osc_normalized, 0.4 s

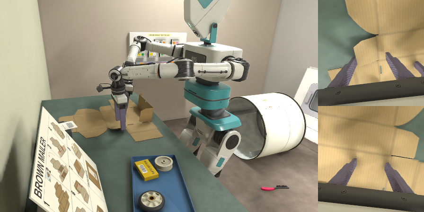R 518 -152 17, 18 0 -98, -2 -100 0, 83. L 584 47 36, -6 -7 -100, -3 -100 7, 85. Base. Camera 883 1075 554, -41 -83 -37, -90 43 4

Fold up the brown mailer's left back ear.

[0.000, -0.004, 0.000, 0.000, 0.000, 0.000, -0.31, 0.001, -0.162, 0.157, -0.045, 0.042, -0.003, 0.30, 0.000, 0.000, 0.000]
